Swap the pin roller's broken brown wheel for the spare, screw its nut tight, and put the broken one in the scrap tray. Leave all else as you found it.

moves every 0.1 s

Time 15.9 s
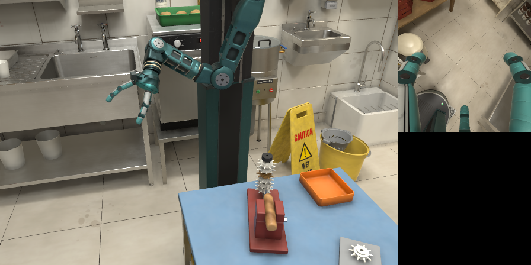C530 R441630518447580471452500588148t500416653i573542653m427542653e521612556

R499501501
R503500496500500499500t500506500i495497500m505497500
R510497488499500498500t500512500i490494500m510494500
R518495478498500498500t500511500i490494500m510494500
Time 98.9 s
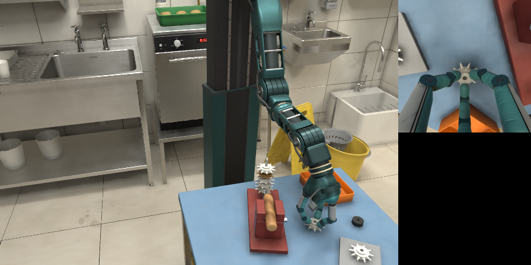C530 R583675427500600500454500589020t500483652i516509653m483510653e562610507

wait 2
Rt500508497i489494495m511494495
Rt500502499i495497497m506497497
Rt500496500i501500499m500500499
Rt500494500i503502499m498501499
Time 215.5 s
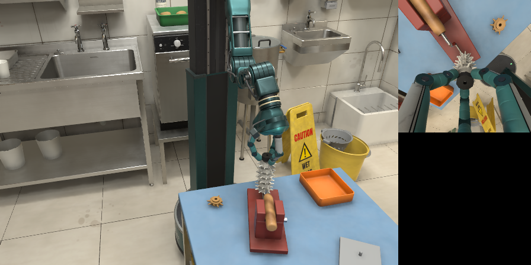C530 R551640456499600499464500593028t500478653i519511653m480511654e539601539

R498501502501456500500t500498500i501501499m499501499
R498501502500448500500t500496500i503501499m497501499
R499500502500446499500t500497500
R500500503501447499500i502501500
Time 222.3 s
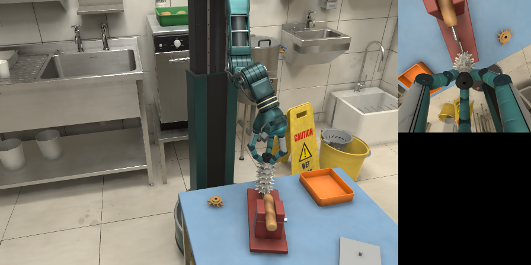C530 R551640457500600501445499584025t500479652i517510652m482511652e537599537

R500500501499539500500
R500499500499518500500
R499499500
hold
Rt500514494m518489490
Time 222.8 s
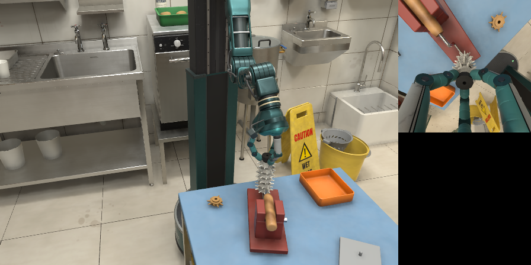C530 R551640457500600500469500595025t500479652i517510652m482511652e539601540

Rt500507497i491495496m509494496
R499500500500498500500t500499500i500500501m500500501
R499500501500496500500i501500500m499500500
R499500501500493500500t500498500i501501500m499501500
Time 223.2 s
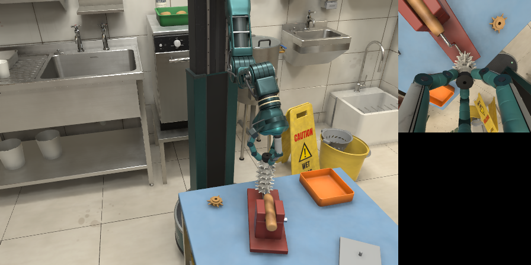C530 R551640456500600499466501594029t500478652i519511653m480512653e539601540

R499501501500480500500t500498500i501501499m499501499
R499501502501462500500t500497500i502501499m498501499
R498500502501451500500i502501499m498501499
R499500502500447500500
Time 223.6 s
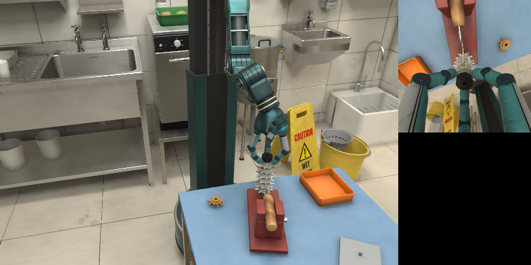C530 R551640456499600500420499560034t500475652i521512652m478513652e536598536

R499500502500447499500t500499500i502501500
R499499503501447499500
R500499503501449499500t500499500
R500499504500452499500
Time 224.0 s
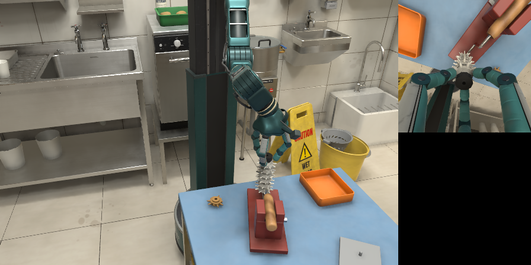C530 R551640456500600500401500486036t500474652i523513652m477513652e534587525

R500498505500461499500
R500498505500479500500
hold
hold
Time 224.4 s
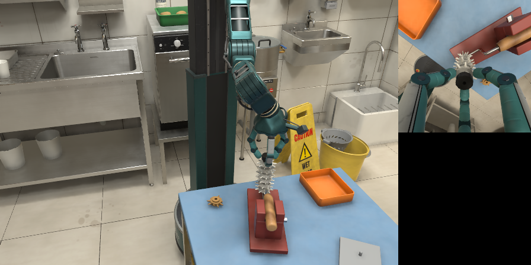C530 R551640456500600500409500459036t500473652i523513652m477513652e534580519

hold
Rt500504500i497498500m503498500
hold
Rt500504500i496498500m504498500
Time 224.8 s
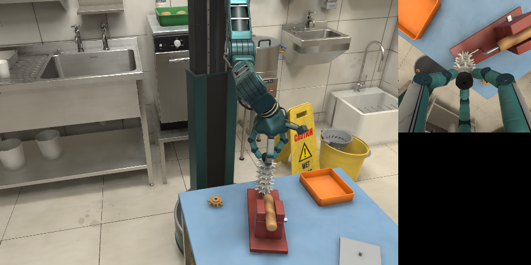C530 R551640456500600500409500459030t500477652i521512652m480512652e534580519

R499499505500501500500t500504500i496498500m504498500
Rt500499500i496498500m499500500
R500499505500502499500t500501500i499500500m501500500
R500499504500503499500t500507497i493496496m508495496
